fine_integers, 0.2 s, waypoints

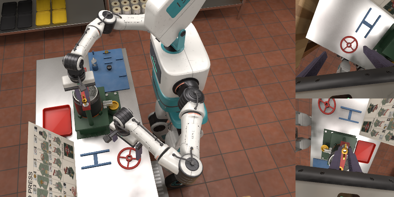R 490 68 294, 0 0 -100, 100 5 0, 21. L 340 300 205, 0 0 -100, 62 -79 0, 128. Base. Camera 388 879 1409, -13 -56 -82, -98 22 1
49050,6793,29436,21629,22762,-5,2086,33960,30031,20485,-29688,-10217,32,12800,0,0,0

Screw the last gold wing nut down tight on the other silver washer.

48962,6733,28734,21787,22731,-26,1318,33974,30011,20470,-29704,-10220,37,12800,3,1,0
